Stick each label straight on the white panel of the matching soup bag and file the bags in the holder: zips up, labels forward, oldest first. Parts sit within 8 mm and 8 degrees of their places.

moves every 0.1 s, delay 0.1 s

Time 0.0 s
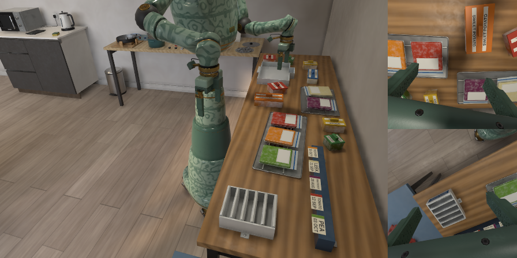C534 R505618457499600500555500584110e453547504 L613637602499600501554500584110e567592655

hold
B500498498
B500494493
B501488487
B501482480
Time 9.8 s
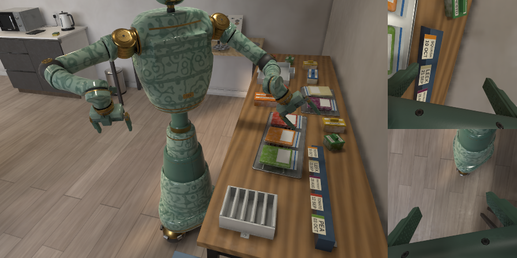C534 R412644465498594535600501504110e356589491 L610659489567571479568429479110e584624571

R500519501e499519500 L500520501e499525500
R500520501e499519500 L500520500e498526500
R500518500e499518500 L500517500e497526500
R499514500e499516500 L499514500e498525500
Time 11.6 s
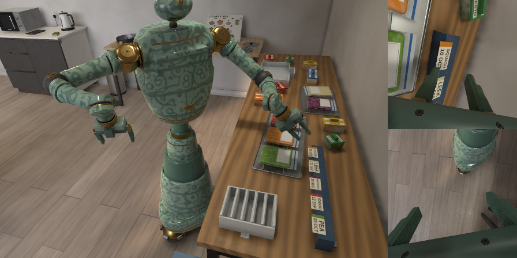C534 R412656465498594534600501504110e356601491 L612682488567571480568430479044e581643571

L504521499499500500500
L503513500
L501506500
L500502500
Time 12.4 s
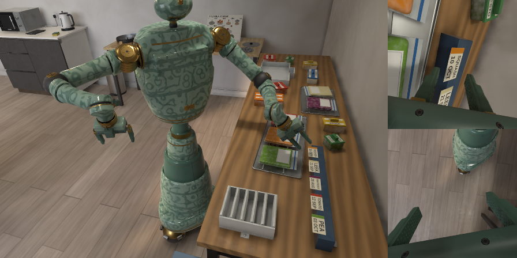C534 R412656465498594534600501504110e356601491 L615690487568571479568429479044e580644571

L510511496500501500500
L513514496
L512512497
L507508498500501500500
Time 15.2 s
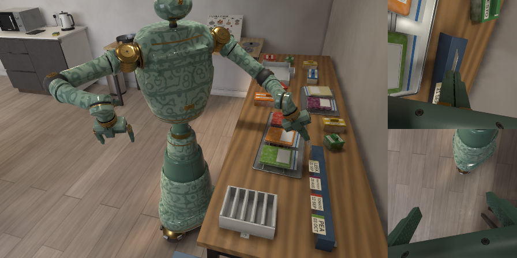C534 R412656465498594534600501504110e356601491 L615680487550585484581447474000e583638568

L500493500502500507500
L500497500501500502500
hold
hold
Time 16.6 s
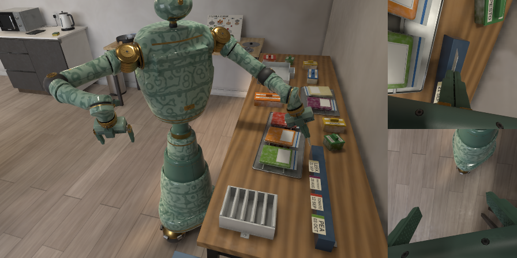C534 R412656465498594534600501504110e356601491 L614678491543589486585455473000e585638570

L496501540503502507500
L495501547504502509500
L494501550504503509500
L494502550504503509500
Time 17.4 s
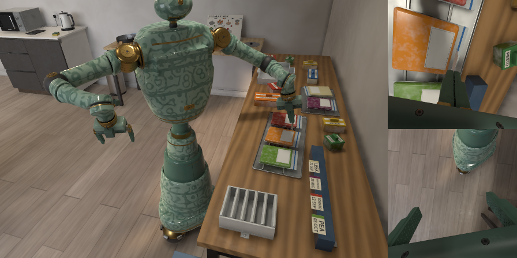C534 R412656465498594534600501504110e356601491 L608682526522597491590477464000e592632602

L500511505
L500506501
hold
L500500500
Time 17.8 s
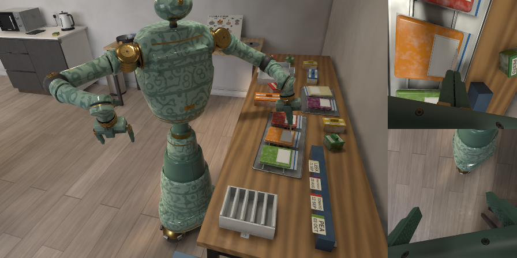C534 R412656465498594534600501504110e356601491 L608685527521597492590477464000e592633603

hold
L500501500
L500505500500501500500
L500512500500502500500
L501519501500502500500
L500523501500502500500
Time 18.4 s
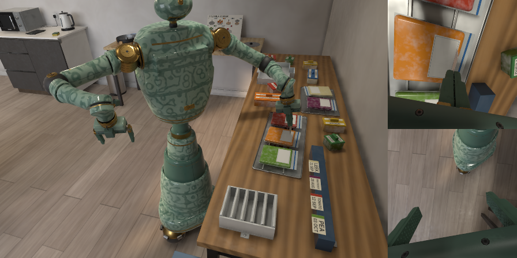C534 R412656465498594534600501504110e356601491 L608689527521597491590478462000e591635603

L497522502
L494517503500501500500
L493514503
L494512503
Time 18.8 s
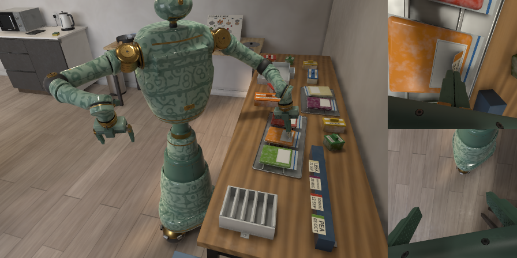C534 R412656465498594534600501504110e356601491 L607698527520598491589478460000e588638604

L496509503
L498508502
L499507501
L499505500
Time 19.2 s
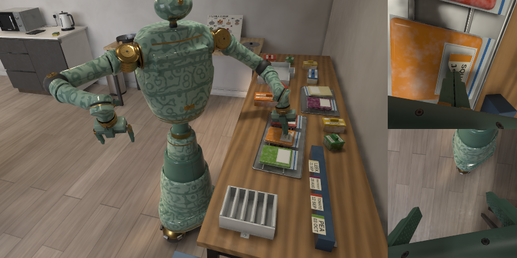C534 R412656465498594534600501504110e356601491 L605702528520598491589478460000e587640605

hold
hold
hold
L500501500
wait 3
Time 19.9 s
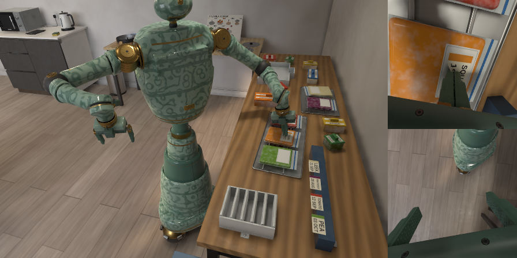C534 R412656465498594534600501504110e356601491 L605703528520598491589478460000e587640604

L500500500
L500499500
L501499500500500500514
hold
L500499500
hold
L500498500
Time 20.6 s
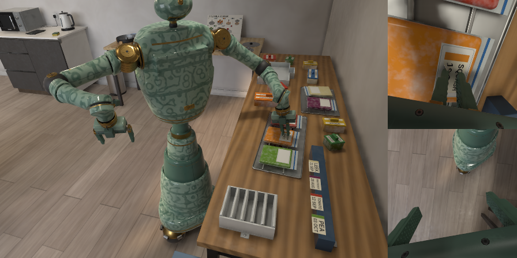C534 R412656465498594534600501504110e356601491 L605703528520598491589478460014e587640604

L500491500
L501480500
L501468500
L501460500
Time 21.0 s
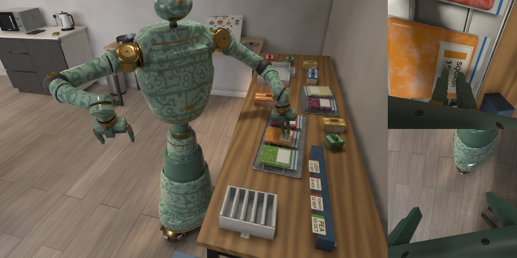C534 R412656465498594534600501504110e356601491 L605697528520597491589478460014e590636605

L501464500
L501475500
L500487500
hold
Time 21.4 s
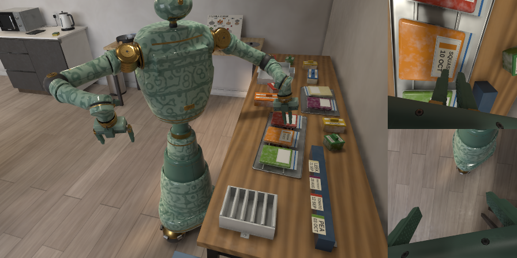C534 R412656465498594534600501504110e356601491 L606683528521597491589477460014e593631605

L500500500
hold
hold
hold
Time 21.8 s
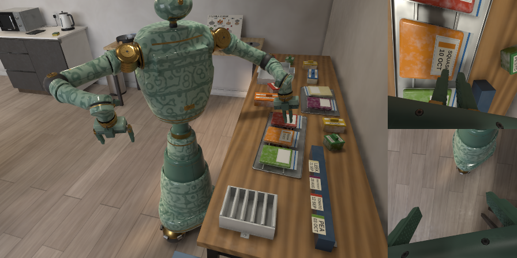C534 R412656465498594534600501504110e356601491 L606683528520597491589478460014e593631605

B501499499
B505496495
B510492489
B515488484
B519484480
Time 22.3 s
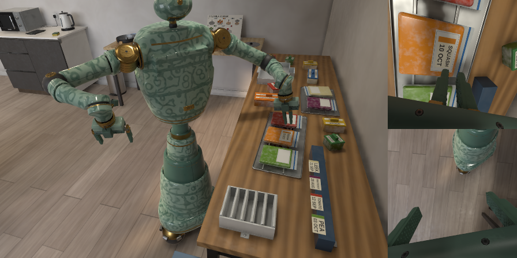C534 R408656462499594534600501501110e352601489 L603683519520597490588478458014e592631596

B523481476
B525479472
B527477470
B529476469
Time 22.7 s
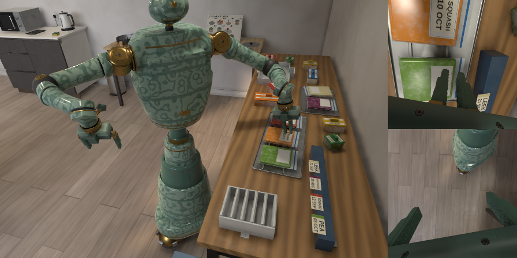C534 R395656454502594534600501492110e342601485 L595683494519597489584478451014e590631572

B529476469
B528477470
B526478472
B523481475
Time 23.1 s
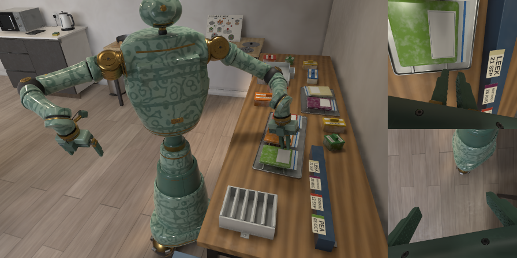C534 R381656445505594534599501483110e331601481 L583683467518598487579478443014e586631545

B519484479
B515487483
B511491488
B506496494
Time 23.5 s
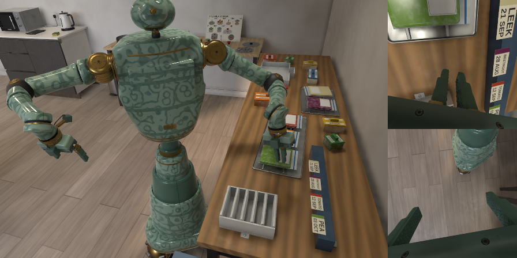C534 R372656441507594534598501478110e324601480 L575683453518597486576478439014e582631530

hold
R501499502500500500500
hold
hold
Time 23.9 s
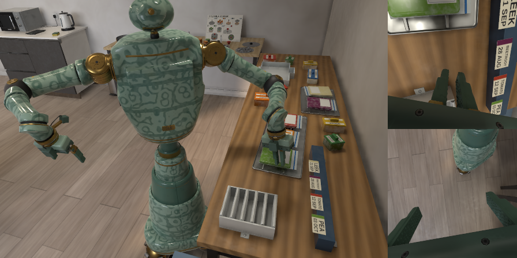C534 R371656441507594534597501478110e324601480 L575683451517597486576478439014e582631529

hold
hold
hold
L506500503498498497530
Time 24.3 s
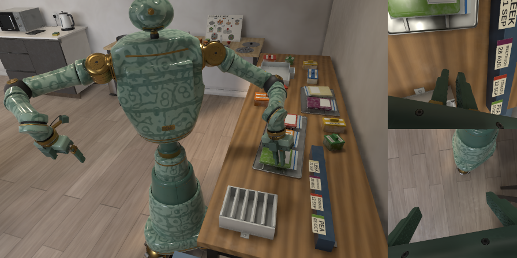C534 R371656441507594534597501478110e324601480 L575683451517597486576478439014e582631529

L512500505496495494500
L521499509494492490500
L530499513491489486500
L536499516489487483500
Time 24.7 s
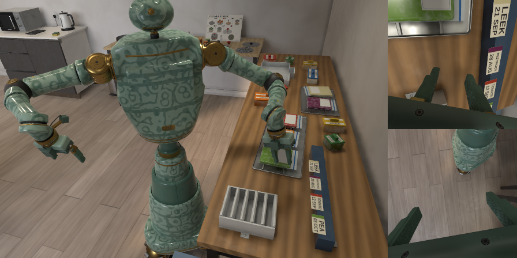C534 R371656440507594534597501478110e324601480 L581683454530594482577465447044e584628535

L538498517489486482500
L537499516489487482500
L534503514490488484500
L528509510493491488500
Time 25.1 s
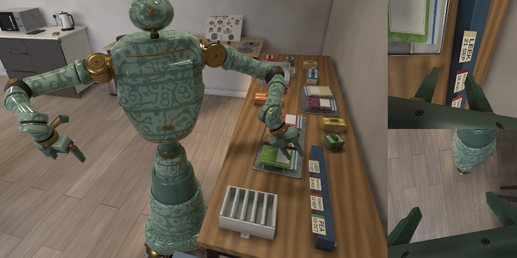C534 R371656441507594534597501478110e324601480 L599683463561576478571435473044e585624543

L522513505496494492500
L514513501
L508510499
L503505499
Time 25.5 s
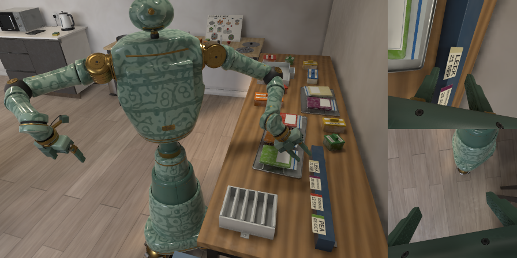C534 R371656441507594534597501478110e324601480 L606688464567571479568429479044e584627543

hold
hold
hold
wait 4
L503503498
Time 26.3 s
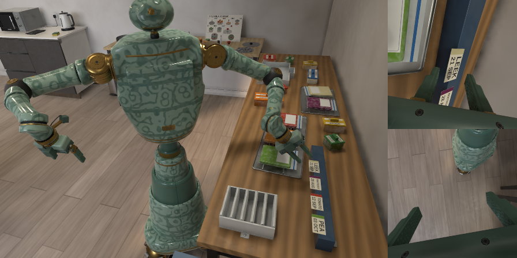C534 R371656441507594534597501478110e324601480 L606689464567571479567429478044e584627543

L506507496
L510512495
L513514494499500500500
L512512496
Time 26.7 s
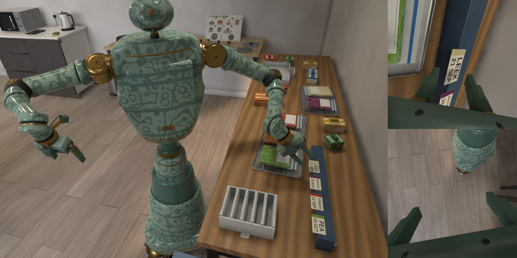C534 R371656441507594534597501478110e324601480 L610694462567571479568429479044e583630541

L508508497
L504504498
hold
hold
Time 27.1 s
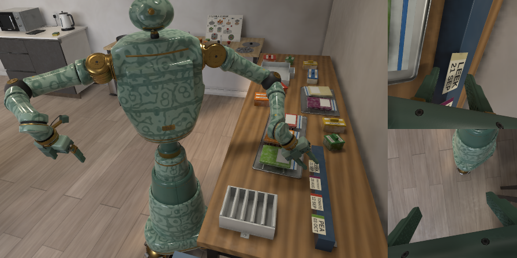C534 R371656441507594534597501478110e324601480 L613696461567571479568429479044e582631540

L500499501500500500460
L500499501500500500460
L500500500500500500460
L502499499500500499487
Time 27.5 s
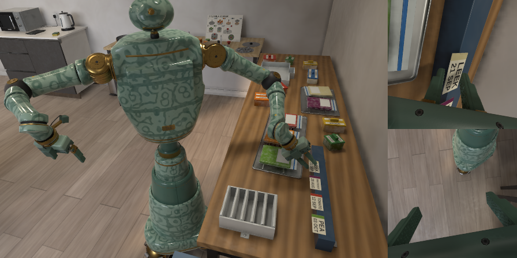C534 R371656441507594534597501478110e324601480 L612696462567571479568430479003e582631541

hold
hold
L501500500504504499500
L499497501508508497500
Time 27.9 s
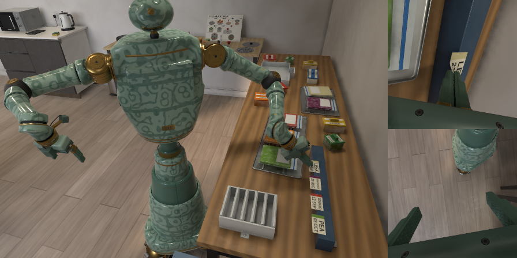C534 R371656441507594534597501478110e324601480 L612696462567571478566429476001e582631541

L495493502506507497500
L491488504
L489487505
L491487504500499500500
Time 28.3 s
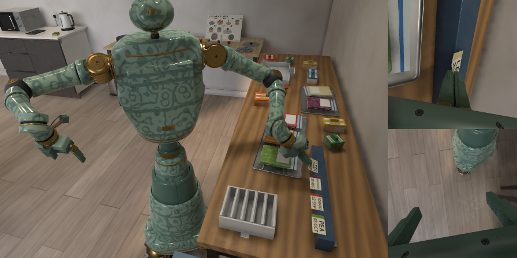C534 R371656441507594534597501478110e324601480 L609692463568570478563429468000e584628542

L494488503498497501500
L497487502495494503500
L499486501496494507500
L500484500500496511500
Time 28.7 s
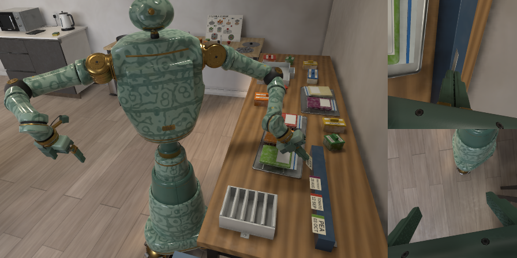C534 R371656441507594534597501478110e324601480 L607686464565573479568431476000e585625543

L501485500503498513500
L502486500505499514500
L502487499505500513500
L501488499504500511500
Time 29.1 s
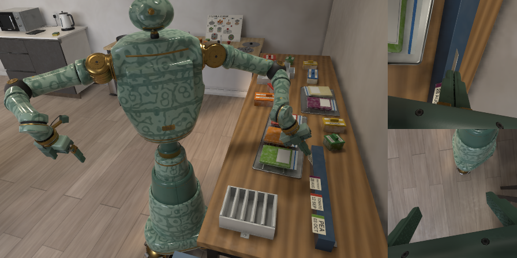C534 R371656441507594534597501478110e324601480 L607680463552584483580446475000e588617542

L500493500502500507500
hold
hold
hold
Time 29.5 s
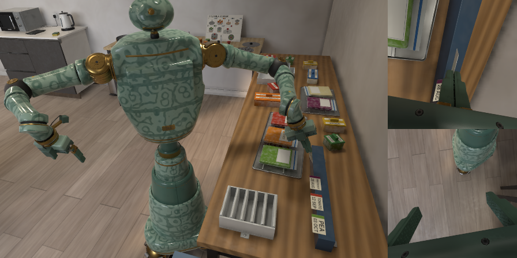C534 R371656441507594534597501478110e324601480 L607678463544588485584453474000e588616542

hold
B500501501
B499504503
B497509507
B495514511
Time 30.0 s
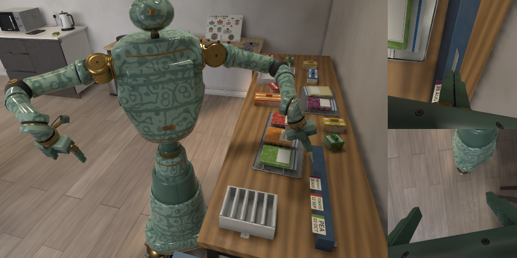C534 R374656440507594534598501479110e326601479 L610678466545588486585453474000e590616545

B493519514
B492523518
B491527521
B489530524
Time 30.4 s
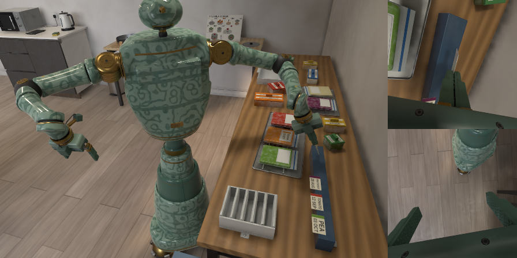C534 R390656442505594534599501485110e338601478 L624678482545588489586453480000e598616558

B488534526
B487537529
B486539530
B485542533
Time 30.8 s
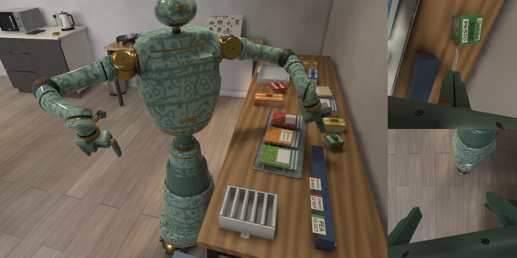C534 R410656446502594535600501493110e357601478 L640678504546588492587453487000e610616580

B484543534
B484544534
B484546535
B484546536
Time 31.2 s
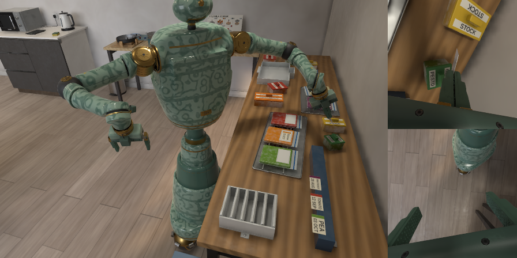C534 R440656455498594535600501505110e381601480 L662678540547588498588453497000e621616607

B483545535
B484544534
B484543534
B485540532
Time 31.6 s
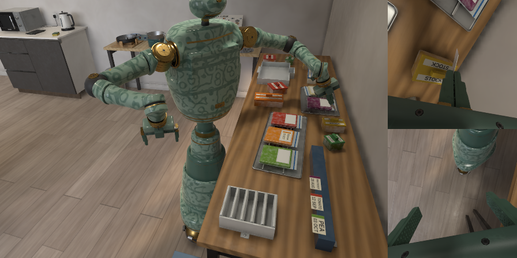C534 R466656466494594534599501515110e404601484 L677678574547588503588453506000e629616637

B486539530
B488536527
B488533526
B489529523
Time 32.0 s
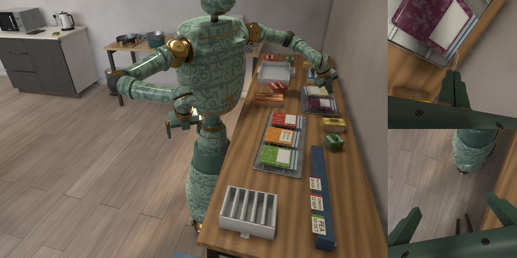C534 R483656475491594534597501522110e423601489 L686678598546588506587453513000e634616661

B491526520
B493522517
B494517514
B496512509
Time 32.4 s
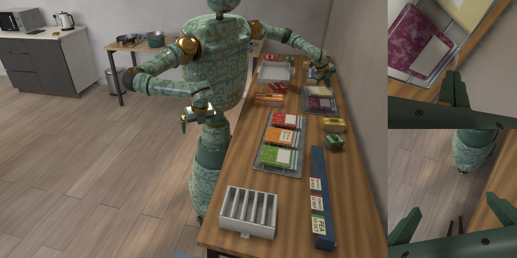C534 R495656482490594533596501528110e434601493 L691678616546588508587453518000e636616676

B498508506
hold
hold
hold
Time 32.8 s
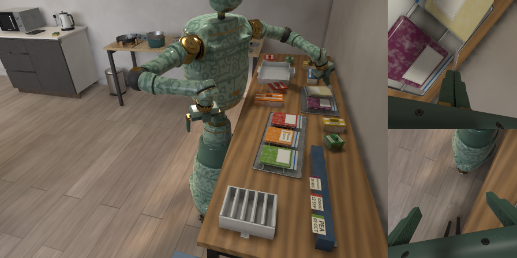C534 R497656483489594533596501529110e437601494 L692678620546588509586453519000e636616679

hold
hold
hold
hold
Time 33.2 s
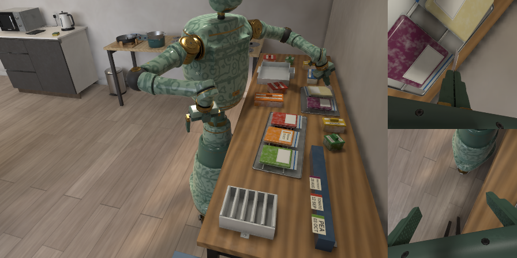C534 R497656483489594533596501529110e437601494 L692678620546588509586453519000e636616679

hold
L500500503499496500500
L500500506499491500500
L500500510498484500500
